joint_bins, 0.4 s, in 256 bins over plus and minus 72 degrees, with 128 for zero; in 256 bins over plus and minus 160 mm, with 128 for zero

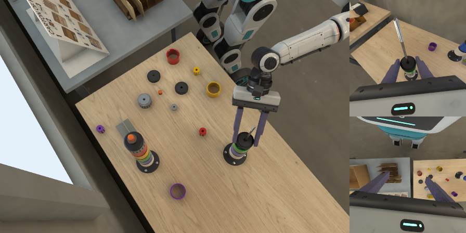R joints 128 4 -82 90 -52 98 -88, 300 53 482, 0 0 -100, 0 100 0, 128. L joints 116 112 -124 111 -144 63 70, 369 689 222, 41 58 -71, 82 -58 0, 55. Torso joints 387. Base. Camera 632 824 1132, -10 -31 -94, -91 41 -4

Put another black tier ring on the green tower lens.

128 128 128 128 128 128 128 255 122 125 125 126 124 122 137 147 129 128 128 128
